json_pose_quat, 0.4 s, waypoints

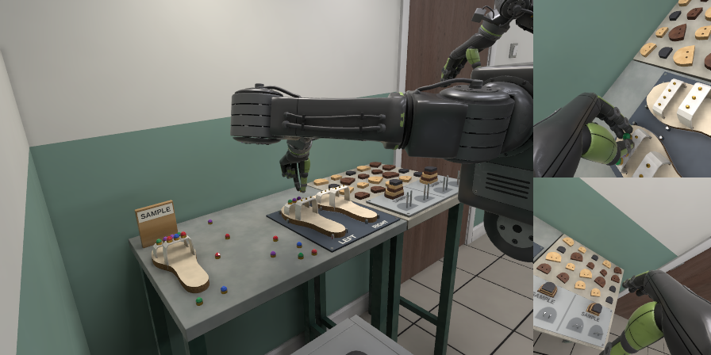R 395 -272 350, 0 0 -100, 100 0 0, 96, tips 15 -12 123, 21 106 124, 4 106 125, -13 107 122, -28 104 102. L 542 200 87, -3 -3 -100, -97 26 2, 6, tips 15 -35 124, 24 -55 126, 6 -56 126, -10 -41 60, -22 -40 54. Camera -267 688 424, 86 -40 -30, -44 -90 -7
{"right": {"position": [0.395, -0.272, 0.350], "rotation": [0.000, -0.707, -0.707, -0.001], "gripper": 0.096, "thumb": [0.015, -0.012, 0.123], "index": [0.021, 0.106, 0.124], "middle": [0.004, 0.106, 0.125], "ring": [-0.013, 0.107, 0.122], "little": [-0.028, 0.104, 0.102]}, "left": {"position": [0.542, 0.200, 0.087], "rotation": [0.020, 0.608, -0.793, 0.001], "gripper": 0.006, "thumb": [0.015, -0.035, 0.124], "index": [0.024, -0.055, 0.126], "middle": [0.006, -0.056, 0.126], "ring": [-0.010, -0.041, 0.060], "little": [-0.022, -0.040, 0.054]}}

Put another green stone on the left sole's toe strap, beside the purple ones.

{"right": {"position": [0.395, -0.271, 0.350], "rotation": [0.000, -0.707, -0.707, 0.001]}, "left": {"position": [0.545, 0.197, 0.074], "rotation": [0.017, 0.608, -0.794, 0.004], "gripper": 0.000, "thumb": [0.015, -0.042, 0.123], "index": [0.023, -0.052, 0.125], "middle": [0.006, -0.053, 0.125], "little": [-0.021, -0.040, 0.054]}}
